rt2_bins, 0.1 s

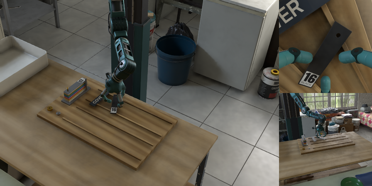R 439 237 37, -2 6 -100, -42 91 6, 51, tips 0 -34 138, 30 17 138, -29 17 138. Base. Camera 1698 1014 1326, -69 -35 -64, -48 88 3

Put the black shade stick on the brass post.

0 128 128 125 128 128 128 166 128 128 128 128 128 128 128 128 128 128 128 128
